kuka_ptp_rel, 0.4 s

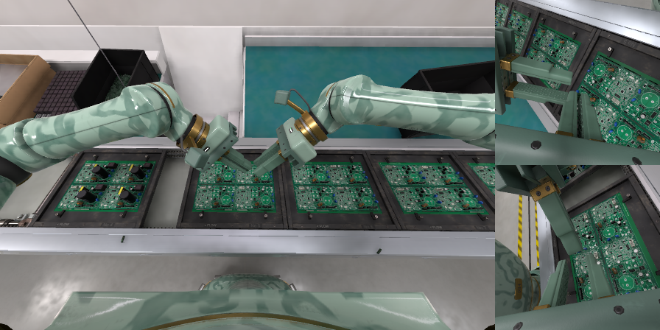R joints 100 46 -92 119 131 -57 -4, 419 -29 168, -22 71 -67, 94 -3 -34, 25. L joints 84 42 -73 126 109 -68 -71, 419 8 169, -7 -70 -71, -24 71 -67, 4. Torso joints 179. Base. Head 0 57. Camera 212 0 496, 54 0 -84, 0 -100 0

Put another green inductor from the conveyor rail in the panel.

R: PTP_REL {A1 16.64, A2 10.93, A3 -9.84, A4 10.81, A5 -6.65, A6 -11.21, A7 33.76}
L: PTP_REL {A1 4.01, A2 10.37, A3 -2.18, A4 4.77, A5 5.90, A6 -6.09, A7 9.64}
L: GRIP(0.0)
